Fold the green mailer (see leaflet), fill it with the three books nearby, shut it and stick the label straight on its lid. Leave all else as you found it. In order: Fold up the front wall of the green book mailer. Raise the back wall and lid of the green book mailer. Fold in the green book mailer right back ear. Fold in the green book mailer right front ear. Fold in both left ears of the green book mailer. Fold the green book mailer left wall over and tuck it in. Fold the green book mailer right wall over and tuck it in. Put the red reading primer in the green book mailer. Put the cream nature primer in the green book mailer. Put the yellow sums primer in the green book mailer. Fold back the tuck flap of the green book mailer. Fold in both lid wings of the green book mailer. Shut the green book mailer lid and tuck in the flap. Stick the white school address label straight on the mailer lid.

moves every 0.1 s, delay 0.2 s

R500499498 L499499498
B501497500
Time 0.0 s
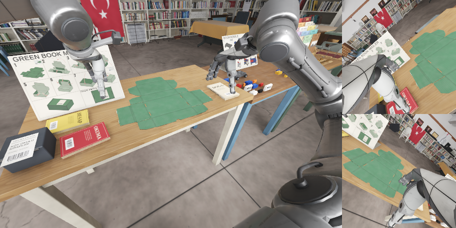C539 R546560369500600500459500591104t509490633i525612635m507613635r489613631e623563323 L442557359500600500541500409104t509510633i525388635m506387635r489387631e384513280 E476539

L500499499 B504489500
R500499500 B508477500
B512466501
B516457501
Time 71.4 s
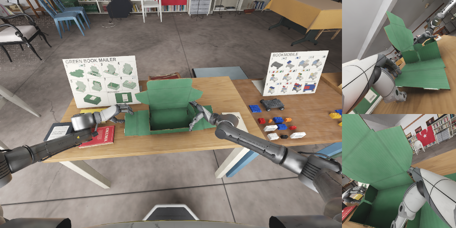C550 R520651373409541496492492599104t506460614i525642612m506643612r489643609e620613281 L438661378552578534434562458054t513484634i525414635m506415635r488413631e370600279 E500550

Ri500500501 L517487498499498502500
R499506501501500500500i501500501 L514482495499495502500
R498510505495500500500 L513481492499494502500
R498513507491499500500 L513481491499493502500t500497500
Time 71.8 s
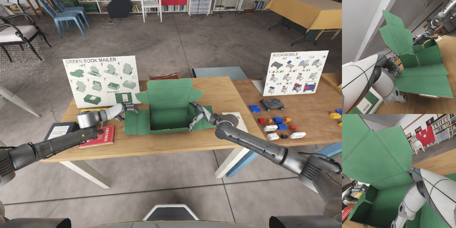C550 R520651373409541496493493600104t506460614i525643611m506643612r489643608e620614281 L445657378549580534434560455056t513486634i525414635m506415635r488413631e369599279 E500550

R498513509489499499500 L512482491499493502500
R499514509489500498500 L514480490498493502500
R499514508489500498500r499499500 L519476488498493502500t500498500
R500512506493500499500i499499501 L524473490497494503500
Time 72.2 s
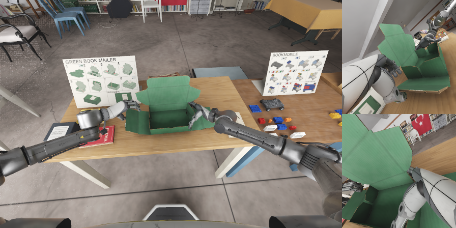C550 R519655376410541486492516598104t506460614i526643612m506643612r489644608e620606290 L451648373543583537437556446054t513484634i525414635m506415635r488413631e366598274 E500550

L528476495497496504500
R501506500502501500500i499499500 L532479502497499503500
L534485506498502502500
Rr500501500 L535489509499504502500
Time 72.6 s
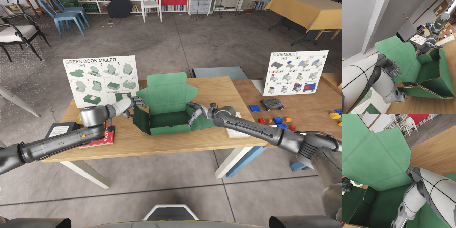C550 R520656378410541484493522597104t506460614i525642612m506643612r488643608e619603295 L463638373537586535438551441054t513484634i525414635m506415635r488413631e366593280 E500550

L536492510499505501500
Rt500504503 L528495508500504500500
L513497504
L492498498500505501500
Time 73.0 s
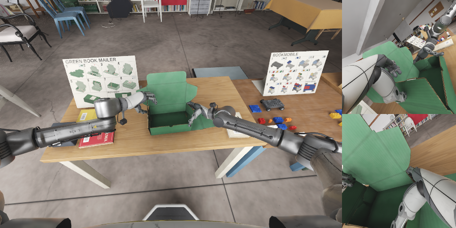C550 R519656378410541484493522597104t506460614i524642612m506643612r488644608e618603294 L475636376538587532434550444054t513484634i525414635m506415635r488413631e372590292 E500550

L469497495498511502500
L454497493497516503500
Ri501500501 L448496492497518504500e484438506
L450497492497517505500e491447506
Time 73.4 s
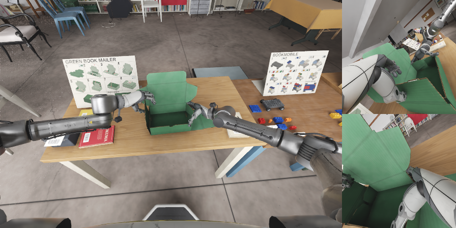C550 R520656378410541484493522597104t506460614i524642612m506643612r488644608e619604294 L462635374540589524423546456053t513483634i525414635m506415635r488413631e366576293 E500550

L453500490497517505500t500500501
L456502490497518505500t500501500
L456504489497519506500
L457509490497516505500
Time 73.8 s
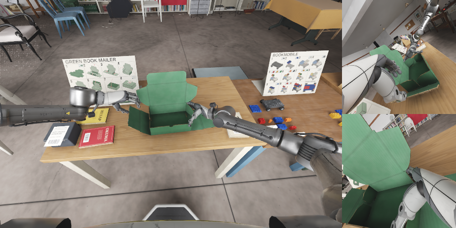C550 R520656378410541484493522597104t506460614i525643612m506643612r488644608e619604294 L445635370538591514413541473053t513483634i525414635m506415635r488413631e363558295 E500550

L458517491498513503500
Ri500498501 L464529493498509501500
L475541495499504500500
R499505497503499501500 L487538497499501499500
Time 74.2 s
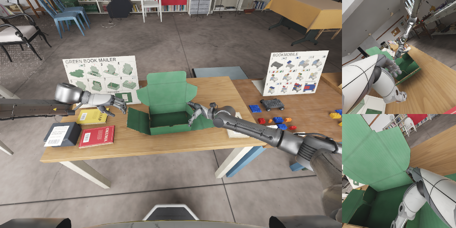C550 R520656378410541485493522597104t506460614i525643612m506643612r488644608e619604294 L426645366536593504408537490054t513484634i525414635m506415635r488413631e364558296 E500550

L496520498
hold
hold
hold
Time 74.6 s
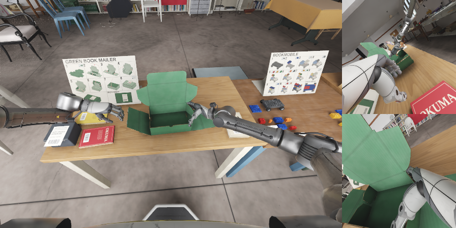C550 R520656378410541484493522597104t506460614i525642612m506643612r488644608e619603294 L424653365538593504408538490054t513484634i525414635m506415635r488413631e366566297 E500550

hold
hold
L501499500
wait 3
Rt500502501r500496503 L517498496501498499500
Rt499505504i500497502m500498501r500494506 L533497494501497498500
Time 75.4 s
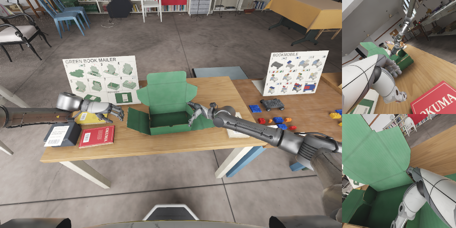C550 R520656378410541484493522597104t506460614i525642612m506643612r488644608e619603294 L424652365537593504408537490054t513484634i525414635m506415635r488413631e366566297 E500550

Rt499505504 L539491496500498498500
Rt499505504r500499501 L538486501500500498500
Rt499505504r500497501 L539486504501500498500m500499500e509496513
Rt499505504 L540488505501500497500e511500514
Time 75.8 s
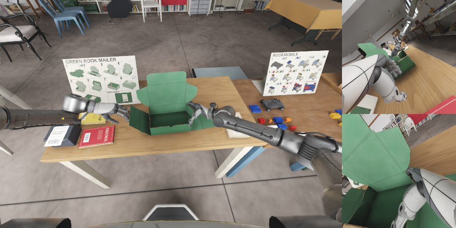C550 R520656378410541484493522597104t506461614i525640613m506641613r488641612e619603295 L437650364539592505409540488054t513484634i525414635m506415635r488413631e367565297 E500550

Rt499505504r500498501 L540490505501500495500
Rt499505504r500499501 L539493505501500492500
Rt499505504 L538497504501500492500
Rt499505504 L535500503501500494500
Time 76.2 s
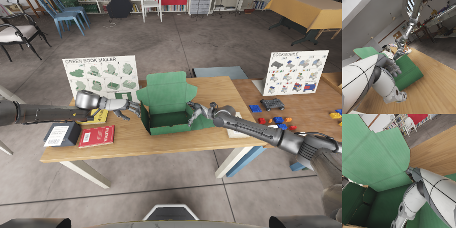C550 R520656378410541484493522597104t506461615i525640613m506641613r488640611e619603294 L453645366544589506411545489054t513484634i525414635m506415635r488413631e371567302 E500550

Rt499505504 L531502503
Rt499505504 L528505503
Rt499505504 L524508503500500504500m500498501
Rt499505504 L520509502499500509500i500497501
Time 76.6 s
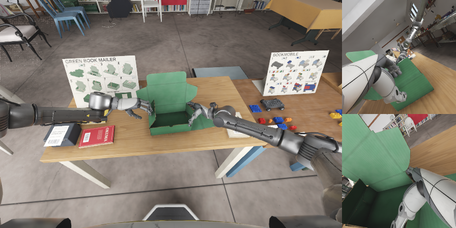C550 R520656378410541484493522597104t506461615i525640613m506641613r488641611e619603294 L469646368551586506415551489052t513484634i525417635m506415635r488413631e376574306 E500550

Rt499505504 L516507501498500514500m501497501
Rt499505504 L511507500498500518500
Rt499505504 L507509500498500520500i500501500
Rt499505504 L504511500498500519500
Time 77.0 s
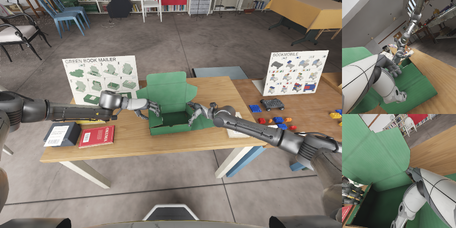C550 R520656378410541484493522597104t506461615i525640613m506641613r488641611e619603294 L475649369538593504408538488054t513485634i525414636m507414635r488413631e383567314 E500550

Rt499505503 L501507500498500512500m500499501
Rt499505503 Lt500498500
Rt499505504 L499501500500500501500
Rt499505504 Lt500499500m499500500
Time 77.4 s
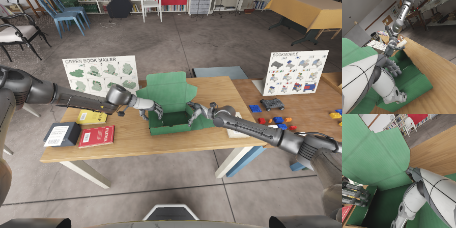C550 R519656378410541484493522597104t506460614i525640613m506641613r488641611e618603294 L475653369517598502402518487055t513485634i525414636m507413636r488413631e389558320 E500550

Rt499505504 L500501500501500501500t500498500i500502500m499502500r500502500
Rt499505504 L500504501504500504500t501495500i500506499m499506499r500505500
Rt499505504 L499508502508499507500t500499500
Rt499505504 L499511502510499508500t500501500i500506500m500506500r500505500
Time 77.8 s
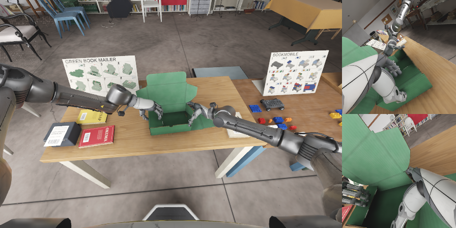C550 R519656378410541484493522597104t506461614i525640613m506641613r488641611e619603294 L475653369516599504402517487054t513484634i525415636m507413636r488414631e390557321 E500550

Rt499505504 L499511502511499509500t500499500i500501500m500499500r500504500
Rt499505504 L498511502513499508500t500492499i499503500m500500499
Rt499505504 L496510502514499506500t501491499i499503499m500501499r500502500
Rt499505504 L495510501515499505500t500493500r500502500
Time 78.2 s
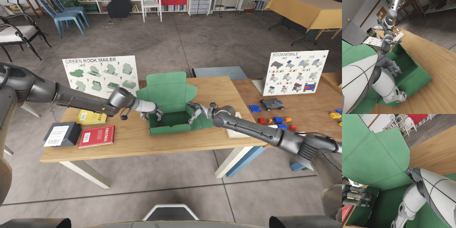C550 R519656378410541484493522597104t506461615i525640613m506641613r488641611e618603294 L474658371503598521401506488047t513481634i525418635m506417635r488421631e390557321 E500550

Rt499505504 L495509502515499505500t500496500i500505500m500502501r500503500
Rt499505504 L496507502514499505500t499497500i500505500m500502501
Rt499505504 L497505502513500504500t500497499i500505500m500503500r500503500
Rt499505504 L497505501513500503500t500496499i500505499m500503499r500503500
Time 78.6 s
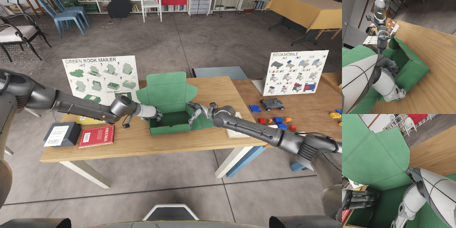C550 R519656378410541484493522597104t506461615i525640613m506641613r488641611e619603294 L472661373497592539401502487038t514474634i525421635m506419635r488423631e388563318 E500550

Rt499505504 L497504501511499502500t500496499m500503499r500503500
Rt499505504 L498502501t500497500i500504500m500502500
Rt499505504 Lt500497500i500504500m500502500
R500500499500500500500t499505504 L500500500t500496499i499505499m500502500r500501500
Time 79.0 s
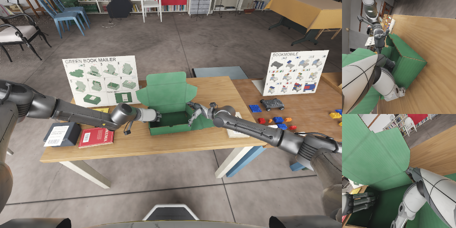C550 R519656378410541484493522597104t506461615i525640613m506641613r488641611e619603295 L471662374493584554401500487031t515470633i525424635m506423634r488427631e386568316 E500550

Rt499505504 Lt500494499i499506499m500503500r500502500
R499500499t499504503 L500499499t500493499i499507499m500503500r500502500
Rt499504503i500499501 Lt500492499m500503500r500502500
Rt499504503 Lt500490498i500507499m500503500r500502500
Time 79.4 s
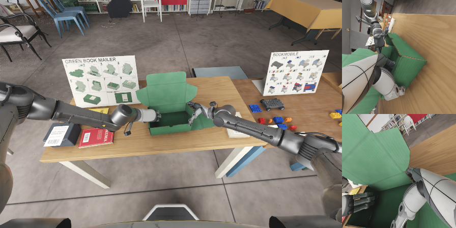C550 R519655378410541484493524597104t506462616i525640613m506641613r488640612e619603294 L471662374493584554401500487025t516468633i524427635m506426634r488429631e385568315 E500550

Rt499504503 Lt500488497i500508498m500504499r500503500
Rt499504502 Lt500487496i500508498m500504499
Rt499504502 Lt500486496i499508498m500504499r500503500
Rt499504503 Lt500485496
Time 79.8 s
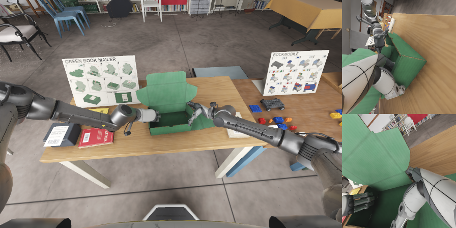C550 R520655378410541484493523597104t506462616i525640613m506641613r488640612e619603294 L470662374493584554401500486019t516466633i525432634m506431634r488432631e385568315 E500550

Rt499504503i500498502m500498502 Lt500484495i499506499m500502500
Rt499504503 Lt500483495i499507499m500502500r500502500
Rt499505503 Lt500482494i499507498m500503500
Rt499505503 Lt500481493i499508497m500504499r500502500
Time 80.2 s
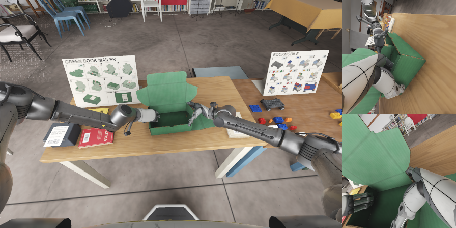C550 R520655378410541484493523597104t506462616i524640614m506640614r488640611e619603294 L470662374493584554401500486013t516463633i524435634m506433633r488434631e385568315 E500550

Rt499505503i501498502 Lt500480492i499509497m500504499r500502500
Rt499505503i501497502 Lt500479492r500502500
Rt499504503m500498501 Lt500480492i499508498m500503499
Rt499503502m500499501 Lt500480492i499508498m500503499r500502500
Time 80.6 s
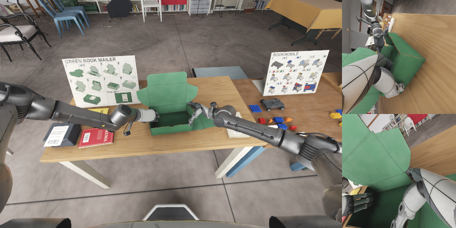C550 R520655378410541484493523597104t506462616i524640614m506639615r488641611e619603294 L470662374493584554401500486005t517459632i524438633m506437633r488436631e385568315 E500550

Rt500502502i501499502 Lt500478491i499509497m500504499
R497503498t500501501i501499501 L502499500501500500500t500476490i499510497m500504499r500502500
R496505497503499501500 L501499501503501500500t500475489i499511496m500505498r500502500
R496506496i500499501m500501500 L500499501504501500500t500474489i499512496m500506498r500505498
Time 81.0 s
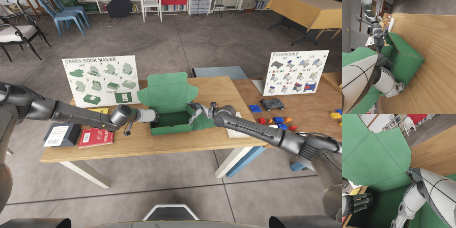C550 R520655378410541484493523597104t506462615i524640615m506639616r488641611e619603294 L470662374493584554401500486005t517459632i524439634m506438633r488438631e385568315 E500550

R497506496t500504503i500498502m501500500 L499498501504501500500t500473488i499513495m500507498r500506498
R497507496t499506505i500496503m500499501 L499497502504500500500t500472487i498514494
Rt499507505 L499497502504500500500t500471486i497515494m499508496
Rt499507505 L498496502503500499500t500471486m499509496r501507497
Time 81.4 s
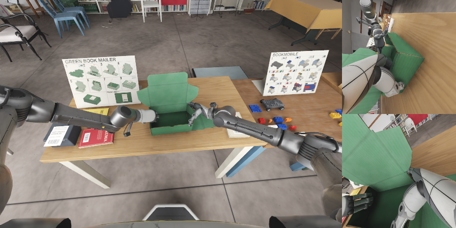C550 R519655378410541484493522597104t506460614i525641614m507639616r489640611e619603295 L470662374493581558401501488004t517458632i525438635m507438634r488438632e384571313 E500550

Rt499507505 L498496502503500499500t500470485i498516493
L497496502504500500500t500468484i498518493m499510495
Rt499507505 L497496502504500500500t500468484m499511495r500508497
Rt499507505 L498496502503500499500t500468484
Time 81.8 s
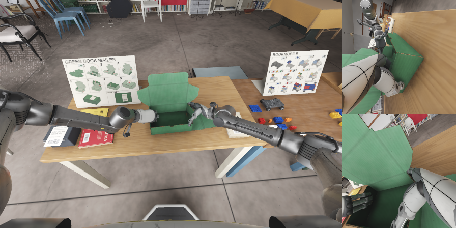C550 R519655378410541484493522597104t506461614i525639614m507638617r489640611e618603295 L470661375494579561401502489003t517458632i525438635m507438634r489438632e382573312 E500550

Rt499507505r500498501 Lt500469484
Rt499507505 Lt499469484r500509496
Rt499507505 Lt499469484
Rt499507506 Lt499469484
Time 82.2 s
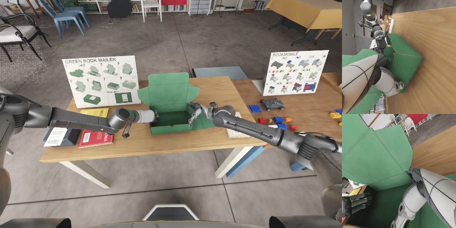C550 R519655378410541484493523597104t506461615i525639615m506638617r489640611e618603295 L470660375495577563401502489003t517458632i525438635m506438634r489437632e381574311 E500550

Rt499507505 Lt499469484
Rt499507505 Lt499469484
Rt499507505r499499501 Lt498469484i497517493m500512494
Rt499507505 Lt498469485
Rt499507505 Lt498469485
Rt499507505 Lt498469485
Lt498469485
Lt497469485
Lt497469485
Lt497469485
L498499502504499500500t495475489i499514495m499510495r500508496
L498503503508499501500t494481492i500510497m499508496r500507497
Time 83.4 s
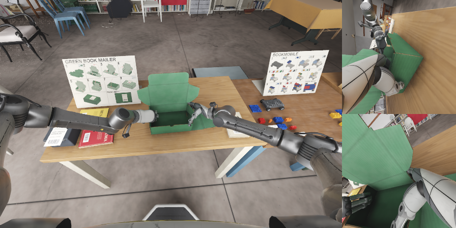C550 R519655378410541484493523597104t506461614i525639615m506638617r489640612e618603294 L470660375495577563401502489003t517457633i524438635m507438634r489437632e381574311 E500550

L498505504511500501500t493485494i500507497
L498507504513500501500t493488495i500505498m499507496r500506497
R498506495503499501500t499506504 L498507503511499501500t493489496m499506497
Rt499505504 L498508502506499501500t494491497i499504499
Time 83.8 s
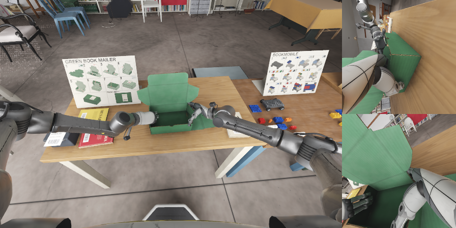C550 R519656379410541485494523597104t506461615i524639615m506638617r488641611e618604294 L470662376494568573401502490004t517458633i525438635m507437634r489437632e381582307 E500550

Rt500504503i501498501m500501499 L498509502t494492497r500505498
Rt500503502i501499501 L497511502t495492497i499503499m500505498r500504498
Rt500503502 L497514502t495492497r500503499e504512497
Rt500504503 L497516501t501491497i499506498m500502500r500502499
